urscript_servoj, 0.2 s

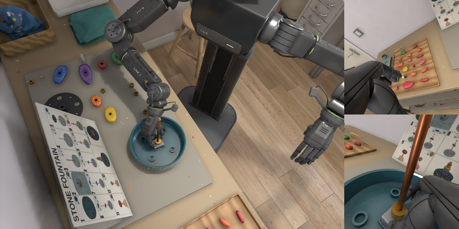R joints 56 31 -85 104 18 -58 106, 523 5 60, 9 48 -87, 99 -16 1, 21, tips 12 16 104, 12 63 105, 6 36 56, -8 35 49, -19 34 45. L joints -59 75 86 126 85 -81 22, 378 424 325, 0 0 -100, -100 0 0, 81, tips 13 10 103, 18 -89 104, 3 -90 105, -11 -90 102, -24 -88 86. Torso joints 741. Base. Camera 884 227 1068, -43 -21 -88, -55 83 7
servoj([0.9844, 0.5486, -1.4861, 1.8238, 0.3195, -1.0136, 1.8486]) # right
rq_move(189) # right
set_thumb([0.012, 0.016, 0.104]) # right
set_index([0.012, 0.063, 0.105]) # right
set_middle([0.006, 0.036, 0.056]) # right
set_ring([-0.008, 0.035, 0.049]) # right
set_little([-0.019, 0.034, 0.045]) # right
servoj([-1.0261, 1.3156, 1.4933, 2.1970, 1.4896, -1.4135, 0.3764]) # left
rq_move(0) # left
set_thumb([0.013, 0.010, 0.103]) # left
set_index([0.018, -0.089, 0.104]) # left
set_middle([0.003, -0.090, 0.105]) # left
set_ring([-0.011, -0.090, 0.102]) # left
set_little([-0.024, -0.088, 0.086]) # left
set_torso([0.741])
set_base([0.000, 0.000, 0.0000])

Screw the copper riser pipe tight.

servoj([1.2344, 0.6054, -1.7352, 1.6777, 0.8638, -0.4778, 1.2558]) # right
rq_move(187) # right
set_index([0.012, 0.064, 0.105]) # right
set_middle([0.006, 0.036, 0.061]) # right
set_ring([-0.008, 0.034, 0.053]) # right
set_little([-0.018, 0.033, 0.048]) # right
servoj([-1.0264, 1.3148, 1.4928, 2.1947, 1.4900, -1.4128, 0.3736]) # left
set_base([0.000, 0.000, 0.0001])
